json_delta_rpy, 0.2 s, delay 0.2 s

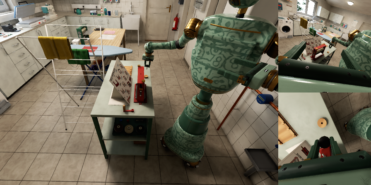R 36 -622 166, 2 -3 -100, -44 90 -4, 32. L 438 102 592, -21 -98 -7, -97 20 9, 110. Base. Camera 1022 149 834, -58 -51 -64, -68 74 2

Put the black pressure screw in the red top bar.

{"right": {"position": {"x": 20.9, "y": 16.9, "z": 29.6}, "rotation": {"roll": -0.5, "pitch": 0.7, "yaw": 17.7}, "grip": 0.00}}
